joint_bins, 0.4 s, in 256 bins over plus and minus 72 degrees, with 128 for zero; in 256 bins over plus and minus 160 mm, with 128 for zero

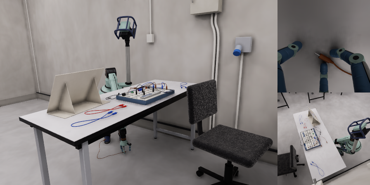R joints -11 116 39 5 15 78, 324 109 16, -7 5 -100, 31 -95 -7, 56, tips 0 -59 146, 20 12 146, -21 13 147. Torso joints 24. Base. Camera 2370 63 1174, -97 11 -23, 12 99 -3

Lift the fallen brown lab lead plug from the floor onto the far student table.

128 126 136 136 118 120 109 128 128 128 132 129 128 128 128 128 128 128 128 128
